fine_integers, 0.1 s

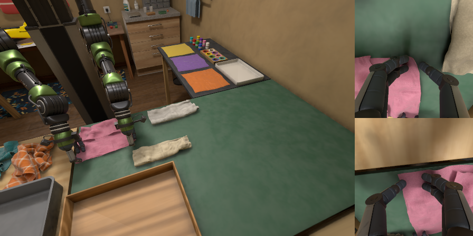R 580 46 18, -2 0 -100, -100 1 2, 31, tips 0 -25 145, 12 24 146, -12 24 146. L 583 275 18, -5 0 -100, 100 -4 -5, 20, tips 0 19 146, 12 -18 147, -12 -18 147. Base. Camera 1090 342 600, -68 21 -70, 33 94 -4
58002,4606,1754,22024,-22242,-182,3144,0,-2454,14519,1152,2407,14638,-1151,2393,14637,58261,27468,1805,-22398,-21480,521,2001,0,1906,14556,1151,-1826,14685,-1152,-1783,14680,0,0,0

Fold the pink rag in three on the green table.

57938,4573,1395,21996,-22187,-277,2923,0,-2150,14547,1151,2007,14638,-1151,1993,14637,58297,27479,1725,-22388,-21476,538,1412,0,1421,14544,1152,-1226,14685,-1151,-1283,14680,0,-8,-2
